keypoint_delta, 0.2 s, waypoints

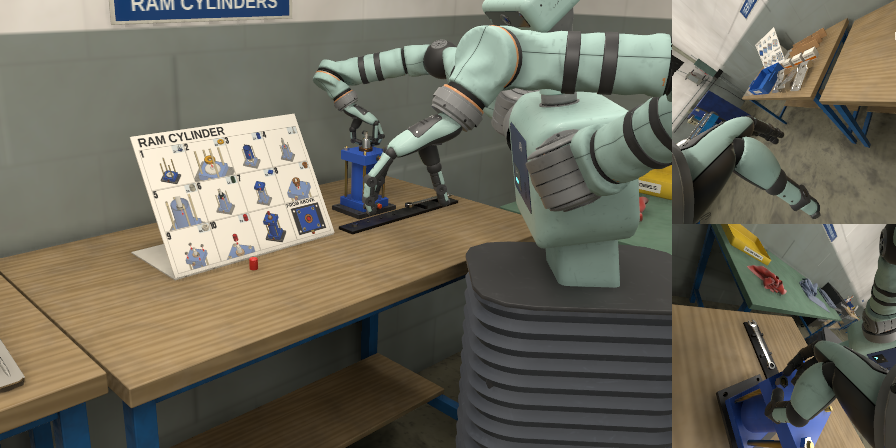R 83 418 1813, 0 100 0, 93 0 -37, 11, tips 14 23 90, 14 56 91, 6 36 62. L 93 267 855, 0 100 0, 96 0 26, 81, tips 13 10 103, 18 -89 104, 3 -90 105. Base. Camera 576, 0 33 94, 100 -1 0

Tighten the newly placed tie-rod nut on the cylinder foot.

R501500500503500497494500501t499499500i500501500m500500499 L499500500502500499501501501 B500500500
